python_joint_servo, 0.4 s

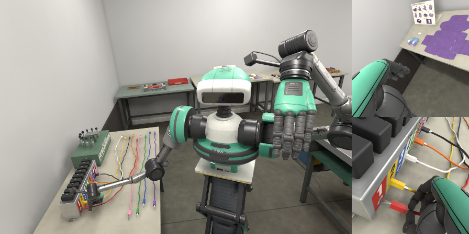R joints 20 23 39 63 -29 -86 114, 321 -689 844, 26 -22 -94, -87 -48 -12, 0, tips 16 36 106, 19 52 109, 6 45 63, -10 43 56, -22 42 51. L joints 128 45 -65 87 88 -115 41, 406 222 1500, 0 0 -100, -100 0 0, 96, tips 15 12 123, 21 -106 124, 4 -106 125, -13 -107 122, -28 -104 102. Torso joints 371. Base. Camera 887 200 1766, -81 -42 -40, -42 90 -9
right.servo_j([0.342, 0.402, 0.684, 1.105, -0.498, -1.505, 1.997])
right.gripper.move(0.000)
right.move_thumb(0.016, 0.036, 0.106)
right.move_index(0.019, 0.052, 0.109)
right.move_middle(0.006, 0.045, 0.063)
right.move_ring(-0.010, 0.043, 0.056)
right.move_little(-0.022, 0.042, 0.051)
left.servo_j([2.231, 0.793, -1.131, 1.514, 1.540, -2.006, 0.714])
left.gripper.move(0.096)
left.move_thumb(0.015, 0.012, 0.123)
left.move_index(0.021, -0.106, 0.124)
left.move_middle(0.004, -0.106, 0.125)
left.move_ring(-0.013, -0.107, 0.122)
left.move_little(-0.028, -0.104, 0.102)
torso.move(0.371)
base.move(0.000, 0.000, 0.000)

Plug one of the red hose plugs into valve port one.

right.servo_j([0.349, 0.404, 0.681, 1.099, -0.498, -1.504, 1.997])
right.gripper.move(0.001)
right.move_thumb(0.022, 0.065, 0.085)
right.move_index(0.026, 0.025, 0.083)
right.move_little(-0.021, 0.042, 0.051)
left.servo_j([2.230, 0.792, -1.132, 1.513, 1.539, -2.006, 0.714])
